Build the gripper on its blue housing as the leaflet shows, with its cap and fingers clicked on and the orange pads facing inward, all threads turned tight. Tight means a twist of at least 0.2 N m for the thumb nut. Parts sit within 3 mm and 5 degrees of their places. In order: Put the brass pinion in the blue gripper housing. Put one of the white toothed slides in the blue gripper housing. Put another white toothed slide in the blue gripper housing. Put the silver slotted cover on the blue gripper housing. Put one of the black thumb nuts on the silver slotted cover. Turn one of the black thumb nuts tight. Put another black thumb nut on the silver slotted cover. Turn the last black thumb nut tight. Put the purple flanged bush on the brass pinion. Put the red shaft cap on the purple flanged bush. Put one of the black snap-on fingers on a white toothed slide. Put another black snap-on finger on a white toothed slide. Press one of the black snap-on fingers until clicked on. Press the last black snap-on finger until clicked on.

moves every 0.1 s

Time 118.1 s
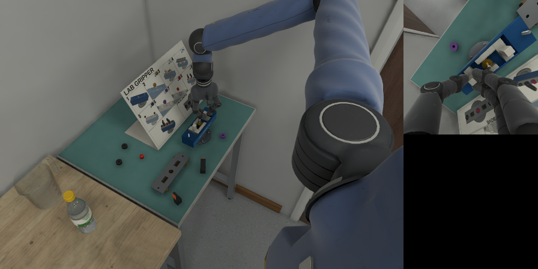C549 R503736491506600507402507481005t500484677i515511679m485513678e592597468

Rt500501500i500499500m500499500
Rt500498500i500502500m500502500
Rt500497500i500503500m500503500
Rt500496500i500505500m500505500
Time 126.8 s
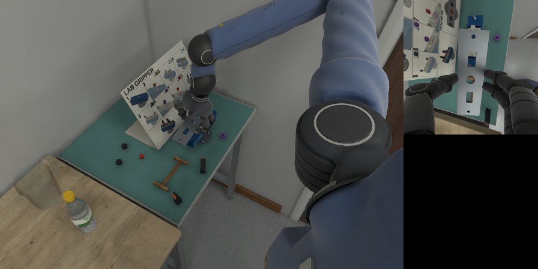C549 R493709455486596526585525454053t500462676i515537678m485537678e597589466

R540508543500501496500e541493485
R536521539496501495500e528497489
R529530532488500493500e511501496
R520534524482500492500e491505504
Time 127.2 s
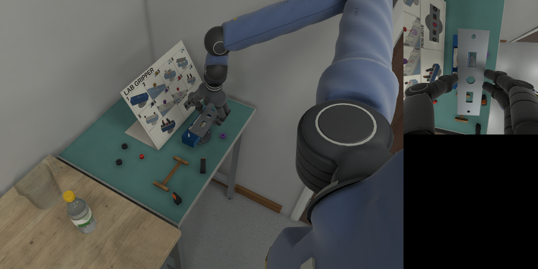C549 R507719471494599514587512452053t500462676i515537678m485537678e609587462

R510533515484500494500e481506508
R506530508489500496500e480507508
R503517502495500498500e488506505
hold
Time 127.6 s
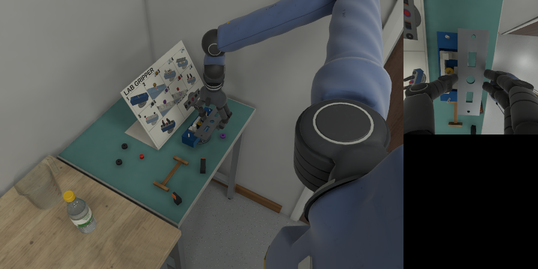C549 R510730474500600500587500451053t500462676i515537678m485537678e604589464

hold
R501498498
hold
hold
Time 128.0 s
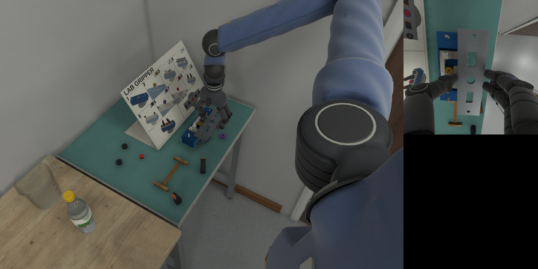C549 R510730474500600500587500451053t500462676i515537678m485537678e603589464

R499499500
R499499499
R499499499
hold
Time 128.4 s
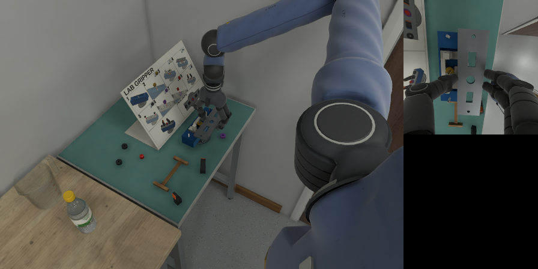C549 R509731474500600500587500451053t500462676i515537678m485537678e603590465

hold
hold
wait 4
R490498505499501500500
R479499511
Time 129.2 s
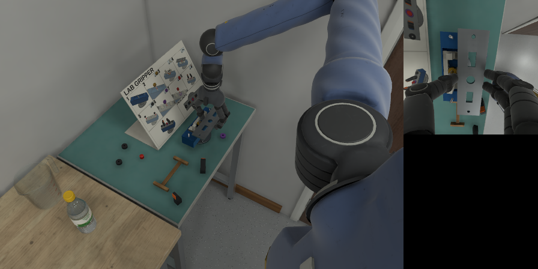C549 R508731475500600500587500450053t500462676i515537678m485537678e601590465

R472499515499501499500
R472499515e469508509
R480501510
R492504504
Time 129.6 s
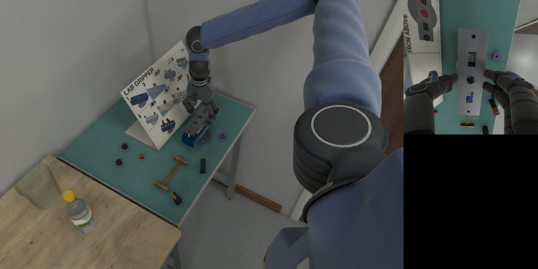C549 R497732481501600498586498450053t500462676i515537678m485537678e591592468

R499504500
R502504499
R501502499
hold
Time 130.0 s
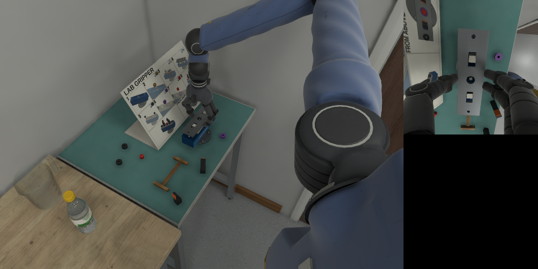C549 R497734481501600499586499450053t500462676i515537678m485537678e589592469

hold
hold
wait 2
R503497498
hold
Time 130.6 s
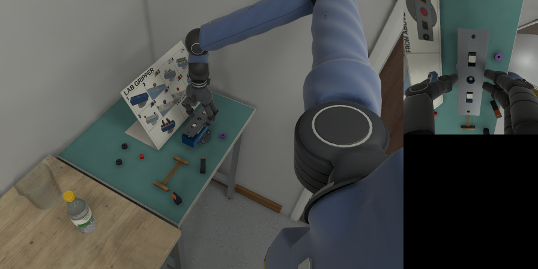C549 R497734481501600499586499450053t500462676i515537678m485537678e589592469

hold
hold
hold
R501499499
R501500498
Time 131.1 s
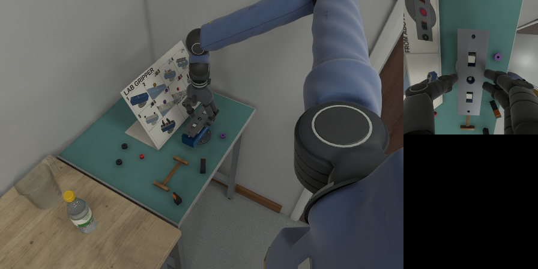C549 R497734481501600499586499450053t500462676i515537678m485537678e589592469

R501501498
R501502499
R501503499
hold
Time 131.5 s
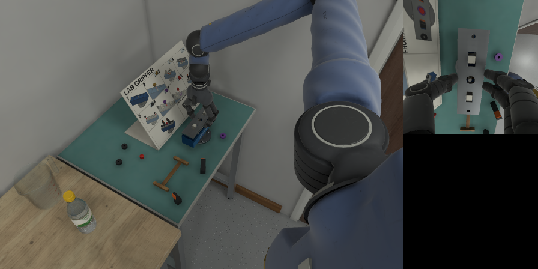C549 R497736481501600499586499450052t500461676i515536678m485536678e588592469

hold
hold
R501501498
R501505498
R502507498
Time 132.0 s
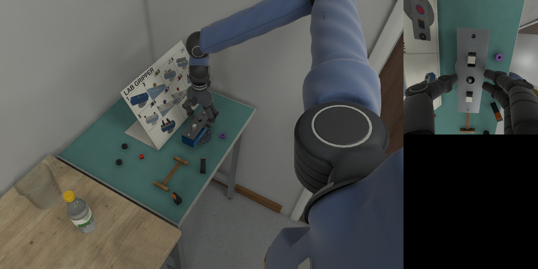C549 R497737481501600499586499450052t500461676i515536678m485536678e588593469

R502506498
R502503498
hold
hold
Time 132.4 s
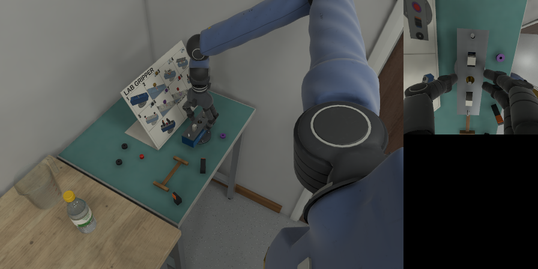C549 R497739481501600499586499450052t500461676i515536678m485536678e587593469

R502499498t500512497i500492498m500492498
Rt500504500i500497500m500497500
Rt500499500i500501500m500501500
R501498498t500498500i500503500m500503500
Rt500498500i500504500m500504500
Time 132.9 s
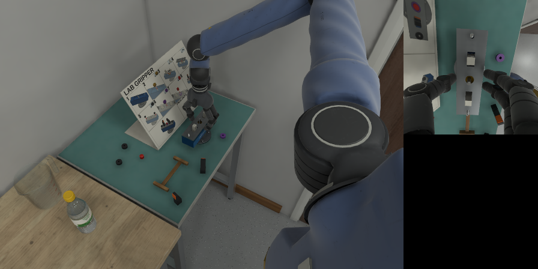C549 R497739481501600499586499450056t500458677i515537678m485537678e587593469

Rt500498500i500504500m500504500
hold
hold
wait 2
R500496499t500501500i500501500m500502500
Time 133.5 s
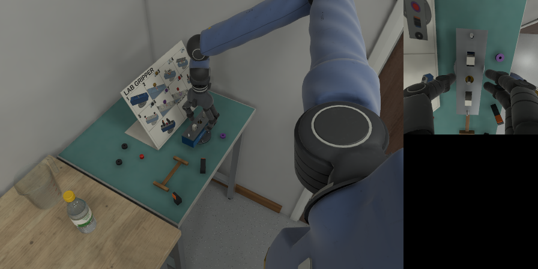C549 R497739481501600499586499450062t500456677i515540678m485541678e587593469

R499486498502500501500
R497476496505500502500m500501500e513499497
R493468493512500505500i500501500e519498495
R488464490517500508500e521496494
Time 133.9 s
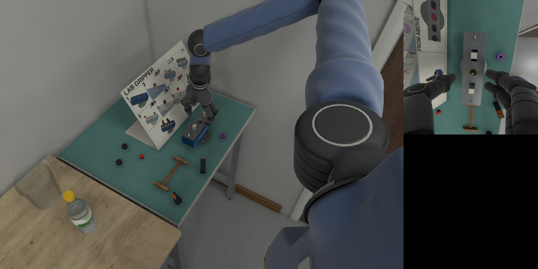C549 R495729480495599511586510450062t500457677i515541678m485542678e593592468

R480464485518499509500e513497496
R471467482515499508500e497501501
R460472480508499505500e479503506
R452479478502499503500e467508509
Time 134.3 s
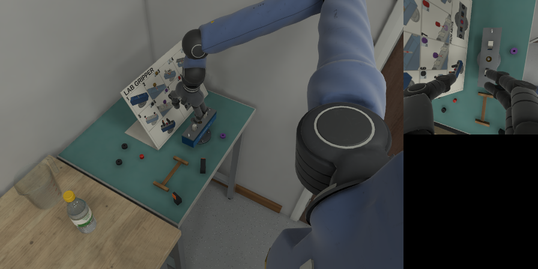C549 R483716474485595527585526454062t500457677i515542678m485542678e593591468

R448487476500499503500
R446493474499499503500
R447499473499498502500
R448503473499498502500
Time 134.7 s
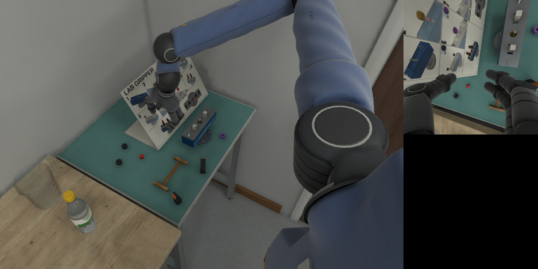C549 R458714462481595526585529456062t500457677i515542678m485542678e574595472

R449508474498499503500
R451512475498499503500
R452517476499498503500
R453521476499498503500
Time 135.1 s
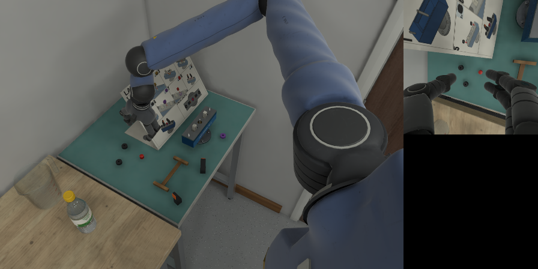C549 R436721452477595523585531457062t500457677i515542678m485542678e551599473

R456527477498499502500
R460531479497499500500
R464536482495499497500e448513492
R469539485493499494500
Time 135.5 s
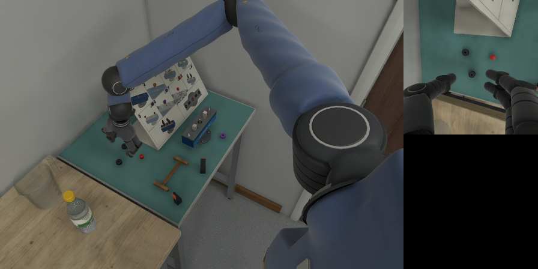C549 R421734444479596518586527456062t500457677i515542678m485542678e528605470

R478533490495499495500
R492526494497499498500
R498514497
R501505499
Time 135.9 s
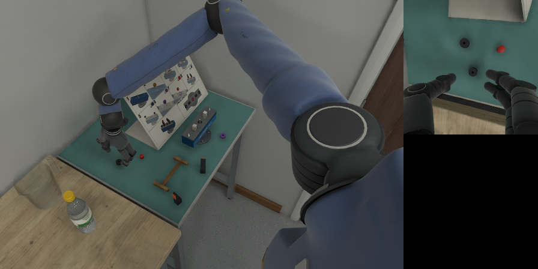C549 R414746441484598512587520456062t500457677i515542678m485542678e517609467

R501500499
R501499499500500500500
hold
hold
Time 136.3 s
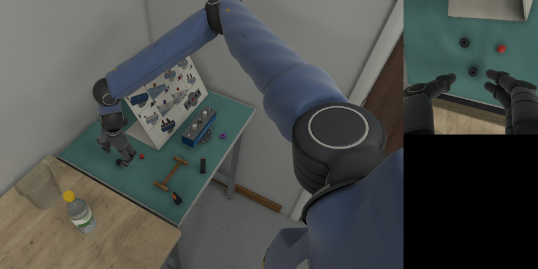C549 R414747441484598512587520456062t500457677i515542678m485542678e516610467

R499505501497500495500t500504500i500496500m500496500
R498512504493500490500t500512500i500488500m500488500
R496516504491500489500t500512500m500488500
R497517503493501490500t500511500i500489500m500489500
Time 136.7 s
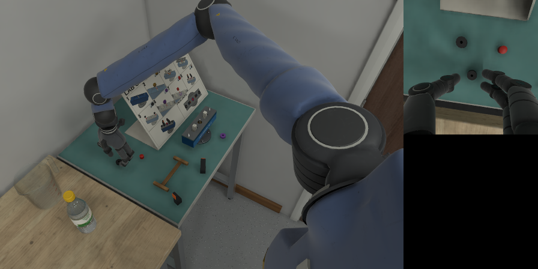C549 R413752443495600504589506455045t500466677i515533678m485533678e509612464

R499514501496500494500t500506498i500496499m500495499
R501510499t500503500i500498500m500497500
Rt500505498i500497499m500496499
R501499499t500511497i500492498m500492498
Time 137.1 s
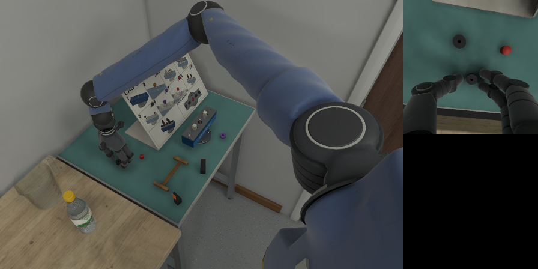C549 R413757443500600500589500455033t500472676i515528677m485527678e504614462

Rt500501500i500499500m500499500
Rt500496502i500501501m500502501
hold
hold
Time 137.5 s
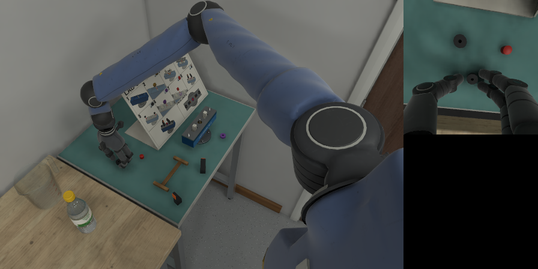C549 R412757443500600500589500455032t500472677i515527678m485527678e504615462

Rt500508500i500493500m500492500
R502498499t500512500i500489500m500488500
Ri500489500
Rt500503499i500498500m500498499
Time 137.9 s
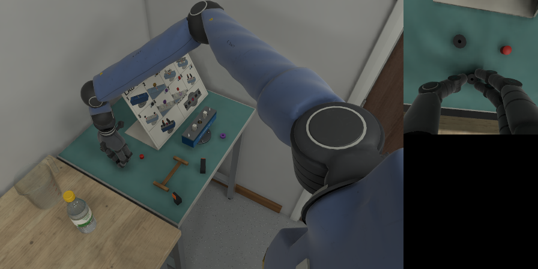C549 R413757443500600500589500455014t500481677i515517678m485519679e504615462

Rt500504498i500499499m500497498
hold
Rt500505499i500497499m500495499
Rm500495499
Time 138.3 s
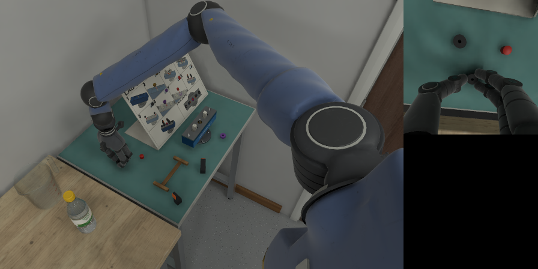C549 R413757443500600500589500455014t500482676i515518677m485519678e504615462

Rt500503499
Ri500498500
hold
R503492499501499501500t500504499m500496499
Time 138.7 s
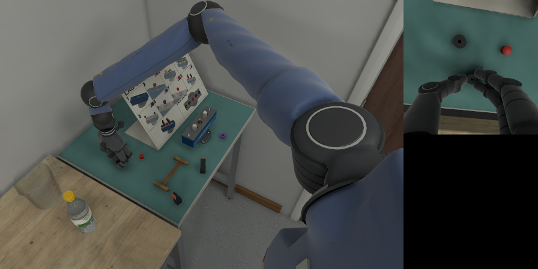C549 R413757443500600500589500455014t500481677i515517678m485518678e504615462

R506480500502497502500
R513470501506492506500
R522468502512488512500
R532468503515483514500
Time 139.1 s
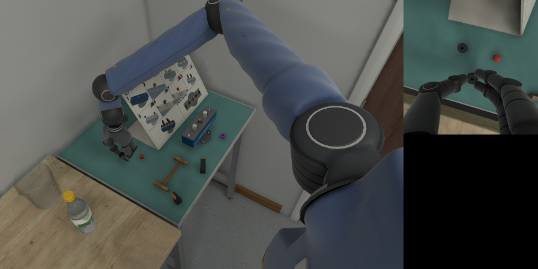C549 R419746445487598512593516468014t500482677i515517678m485519678e517609467

R539468505516479510500t500505498
R544470507515475504500i500497499m500495498
R548473509511470496500
R553475511510467490500m500494498
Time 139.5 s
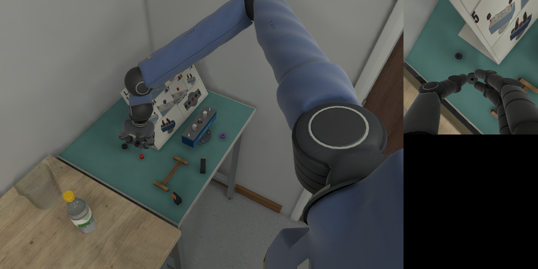C549 R438733448477595523597521512013t500482677i515517678m485518678e542602472

R555477511509466488500
R557480511509466488500m500495499e555488501
R558483512508466488500
R557487511505468487500
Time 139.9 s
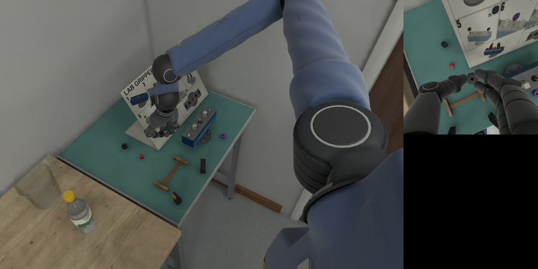C549 R459726453480595525584503555013t500482677i515517678m485518678e565597473

R557491512501470486500
R551495512494474485500e539489494
R545501512487479484500e528494495
R537508510485484486500
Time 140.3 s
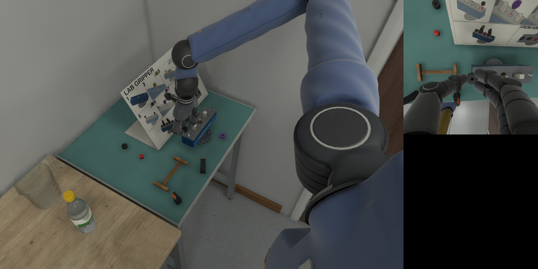C549 R484725459494599510552495585013t500482677i515517678m485518678e582591470

R527516507488489491500
R516515504493493495500
R507507501i500498499
hold
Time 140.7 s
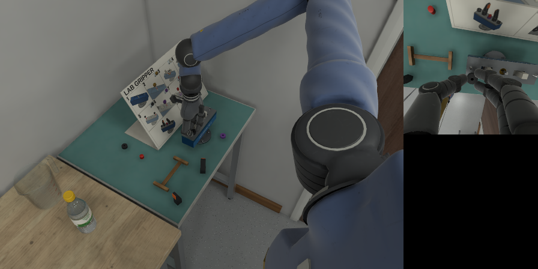C549 R490730460500600501545499590013t500482677i515517678m485518678e583590470

R501498498t500503499
hold
hold
Ri500499500m500496499
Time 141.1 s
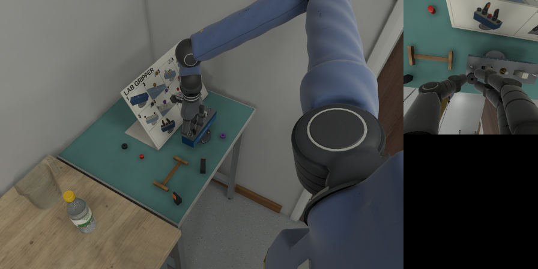C549 R490730460500600501545499589013t500482677i515517677m485518678e583590470

R500499499
R500499499
R500499499
hold
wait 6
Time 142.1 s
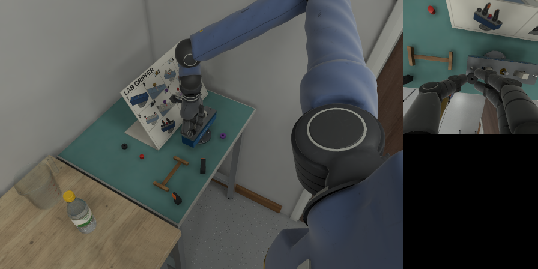C549 R489730460500600501545499589014t500482677i515517678m485518679e583590470

R495499500499500500500
R490500502
R490501502
R493503501
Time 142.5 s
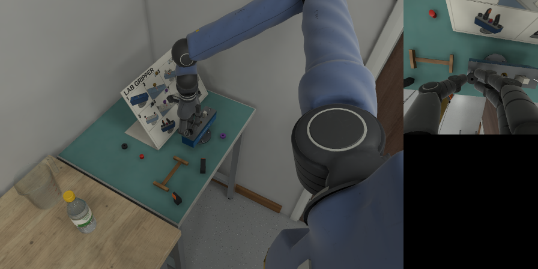C549 R487731461500600500545500589014t500482677i515517678m485518679e580591471

R498503500
R501501500
R501500500
R500499499
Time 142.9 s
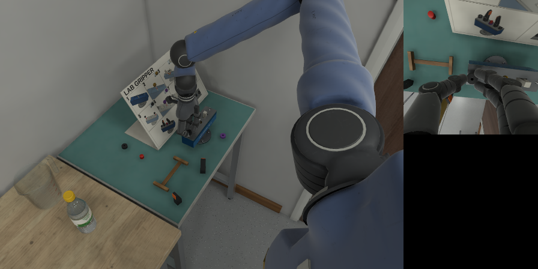C549 R485732462500600500545500589014t500482677i515517678m485518679e578592471

R499499498
R500499497
R501499497
R502499498t500503499i500498499m500497499
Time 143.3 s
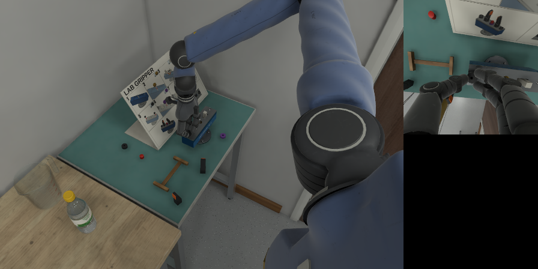C549 R485733461500600500545500589010t500484676i515517678m485516678e578592471

R503499499t500501500
Rt500501500i500499500m500498499
R501500499
R500501499
